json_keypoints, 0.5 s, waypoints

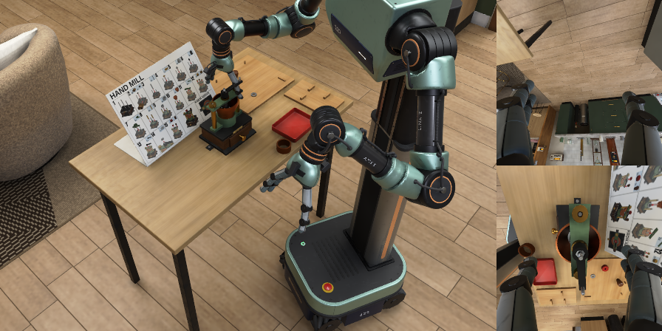R 383 -371 240, -4 -6 -100, 49 -87 4, 126, tips 0 -74 146, 12 71 148, -12 72 147. L 470 333 411, 44 8 -89, -18 98 0, 126, tips 0 75 145, 12 -74 147, -12 -74 147. Base. Camera 817 1032 1382, -24 -64 -73, -93 36 -2
{"right": {"points": [387.8, -363.0, 359.6, 348.0, -306.8, 237.2, 419.0, -434.4, 242.7], "thumb": [0.0, -73.7, 146.2], "index": [11.5, 70.8, 147.8], "middle": [-11.5, 72.3, 147.3]}, "left": {"points": [417.0, 322.9, 517.7, 457.2, 404.7, 410.8, 483.0, 260.9, 410.3], "thumb": [0.0, 75.1, 145.4], "index": [11.5, -74.1, 146.5], "middle": [-11.5, -74.1, 146.5]}, "base": [0.0, 0.0, 0.000]}

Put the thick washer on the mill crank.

{"right": {"points": [361.4, -380.9, 352.9, 321.4, -335.1, 231.3, 395.8, -439.2, 234.9], "thumb": [0.0, -63.2, 146.0], "index": [11.5, 62.2, 147.1], "middle": [-11.5, 61.7, 146.9]}, "left": {"points": [417.2, 323.0, 517.6, 457.3, 404.9, 410.8, 483.1, 261.1, 410.1]}, "base": [0.2, -0.1, 0.000]}
